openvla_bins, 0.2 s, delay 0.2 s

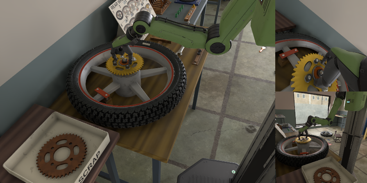R -67 -142 1012, 7 69 72, -90 -26 34, 37, tips 15 11 124, 15 83 125, 6 43 74, -10 40 66. Base. Camera 777, -6 -71 -70

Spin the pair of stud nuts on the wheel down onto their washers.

126 127 129 128 128 128 124 128 126 128 128 131 128 128 128 128 128 128 128 128 128 128
